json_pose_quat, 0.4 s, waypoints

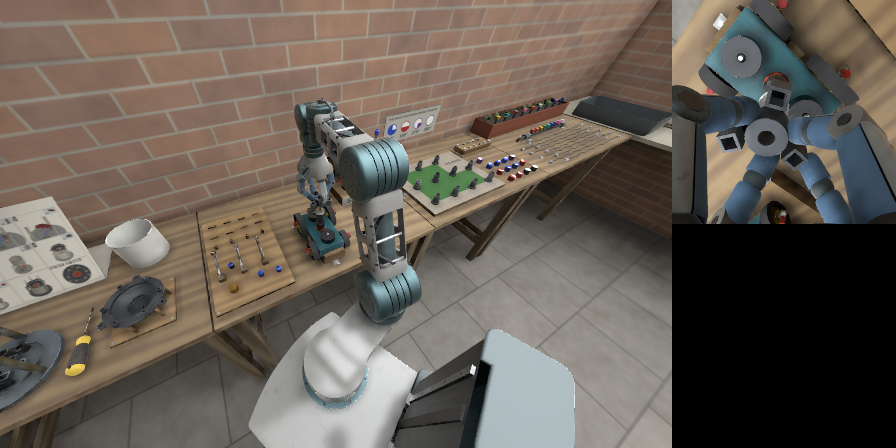R 391 -350 1068, 0 0 -100, 88 -48 0, 52, tips 0 -40 157, 15 0 156, 0 31 156, -19 0 156. Base. Head -54 46. Camera -13 98 1559, 40 -56 -72, -81 -59 0
{"arm": {"position": [0.391, -0.350, 1.068], "rotation": [0.000, 0.860, 0.510, 0.002], "gripper": 0.052, "thumb": [0.000, -0.040, 0.157], "index": [0.015, 0.000, 0.156], "middle": [0.000, 0.031, 0.156], "ring": [-0.019, 0.000, 0.156]}, "base": [0.000, 0.000, 0.000], "head": [-0.946, 0.810]}

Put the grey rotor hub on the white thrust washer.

{"arm": {"position": [0.391, -0.351, 1.058], "rotation": [0.000, 0.860, 0.511, 0.002], "gripper": 0.037, "thumb": [0.000, -0.026, 0.153], "index": [0.007, -0.005, 0.152], "middle": [-0.002, 0.020, 0.152], "ring": [-0.007, -0.006, 0.150]}}
